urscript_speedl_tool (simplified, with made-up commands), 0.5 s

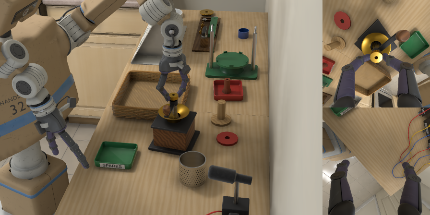R -269 825 1067, 29 96 -5, 67 -24 -70, 126, tips 0 -74 146, 0 74 147. L 10 842 1395, -1 100 0, -84 -1 -55, 24, tips 0 21 146, 0 -20 146. Base. Camera 1025, -2 54 84, 100 3 0

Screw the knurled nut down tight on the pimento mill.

right: speedl(in_tool([0.000, 0.000, 0.000, 0.00, 0.00, 0.00]), a=5)
right: rq_move(0)
right: set_thumb([0.000, 0.000, 0.000])
right: set_index([0.000, 0.000, 0.000])
left: speedl(in_tool([0.000, 0.002, 0.002, -0.01, 0.01, -0.30]), a=5)
left: rq_move(187)
left: set_thumb([0.000, 0.039, 0.010])
left: set_index([0.000, -0.048, 0.015])
set_base([0.000, 0.000, 0.000])
